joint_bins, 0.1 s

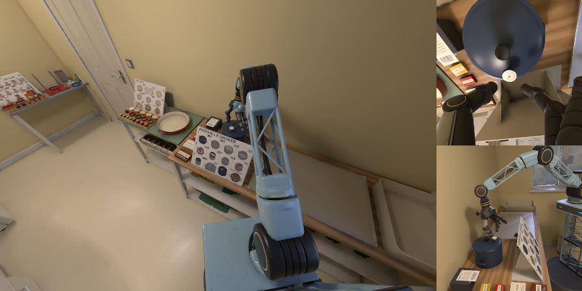R joints -1 51 -12 70 21 70 130, 852 -24 242, -13 20 -97, -83 -56 -1, 47, tips 0 -37 176, 30 124 158, 0 34 178, -30 125 157. Torso joints 604. Base. Camera 19 193 933, 66 -9 -74, -13 -99 0

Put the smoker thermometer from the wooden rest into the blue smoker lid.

128 126 128 127 128 131 129 80 128 128 128 128 128 128 128 128 128 128 128 128 128 128 128 128
